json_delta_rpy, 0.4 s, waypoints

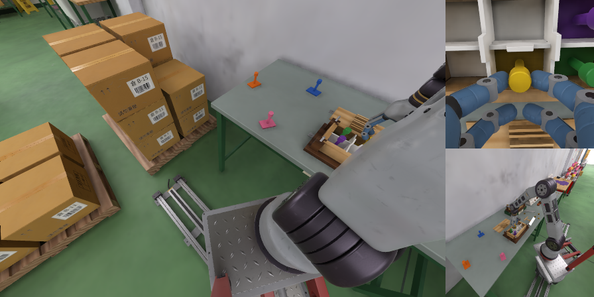R 504 -430 97, 1 1 -100, 83 56 1, 18, tips 19 -16 147, 18 17 147, -18 10 144, -18 -11 144. Base. Camera 292 175 519, 54 -12 -83, -21 -98 0

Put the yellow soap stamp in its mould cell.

{"arm": {"position": {"x": 0.0, "y": -0.4, "z": -10.1}, "rotation": {"roll": -0.1, "pitch": 0.0, "yaw": 0.0}, "grip": 0.12, "thumb": {"thumb_x": 0.0, "thumb_y": 0.0, "thumb_z": -0.5}, "index": {"index_x": 0.0, "index_y": -0.4, "index_z": -0.5}, "middle": {"middle_x": 0.0, "middle_y": -0.4, "middle_z": -0.1}, "ring": {"ring_x": 0.0, "ring_y": 0.4, "ring_z": -0.1}}}
